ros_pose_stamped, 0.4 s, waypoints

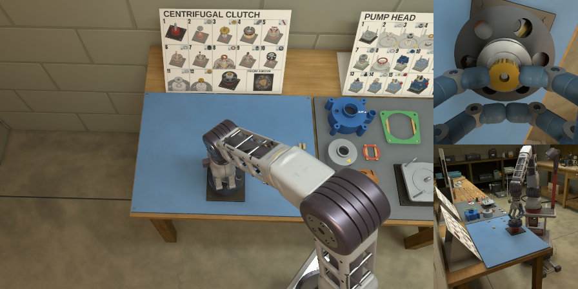R 755 -83 106, 2 1 -100, -80 60 -1, 22, tips 18 -20 130, 18 18 130, -18 6 125, -18 -7 125. Base. Camera 518 217 1199, 26 -31 -92, -77 -64 0
pose: {position: {x: 0.7552, y: -0.0834, z: 0.1062}, orientation: {x: -0.449, y: 0.893, z: -0.001, w: 0.008}}
gripper: {position: 0.0221}
thumb: {thumb_x: 0.0182, thumb_y: -0.0197, thumb_z: 0.1304}
index: {index_x: 0.0184, index_y: 0.0184, index_z: 0.1300}
middle: {middle_x: -0.0184, middle_y: 0.0062, middle_z: 0.1255}
ring: {ring_x: -0.0184, ring_y: -0.0071, ring_z: 0.1253}
base: {forward: 0.0000, left: 0.0000, turn_left: 0.000}

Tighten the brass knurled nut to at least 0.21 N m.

pose: {position: {x: 0.7612, y: -0.0967, z: 0.1062}, orientation: {x: -0.053, y: 0.999, z: 0.003, w: 0.010}}
gripper: {position: 0.0075}
thumb: {thumb_x: 0.0182, thumb_y: -0.0120, thumb_z: 0.1276}
index: {index_x: 0.0184, index_y: 0.0059, index_z: 0.1253}
middle: {middle_x: -0.0184, middle_y: 0.0057, middle_z: 0.1266}
ring: {ring_x: -0.0184, ring_y: -0.0069, ring_z: 0.1265}
base: {forward: 0.0003, left: 0.0002, turn_left: 0.000}
